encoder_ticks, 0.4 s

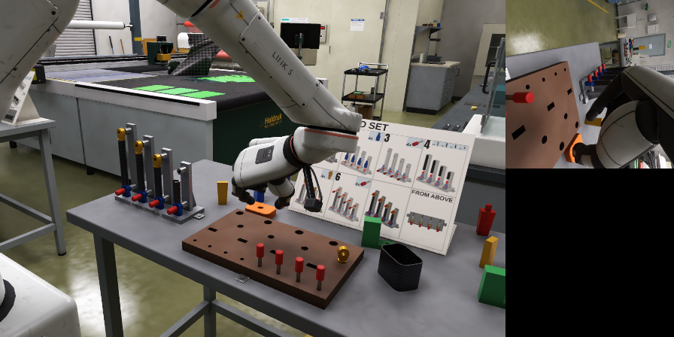R joints 34 34 98 -100 -88 20, 623 -132 109, 61 23 -76, -34 94 1, 25, tips 21 34 176, 21 99 178, 9 61 105, -14 57 93, -30 56 85. Torso joints 575. Base. Camera -53 -539 462, 79 51 -33, 55 -83 2
2431,2440,3165,910,1043,2275,25,21,34,176,21,99,178,9,61,105,-14,57,93,-30,56,85,575,0,0,2048

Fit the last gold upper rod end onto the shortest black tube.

2498,2599,2909,900,869,2360,25,21,34,176,21,99,178,9,61,106,-14,57,93,-30,56,85,574,0,0,2048
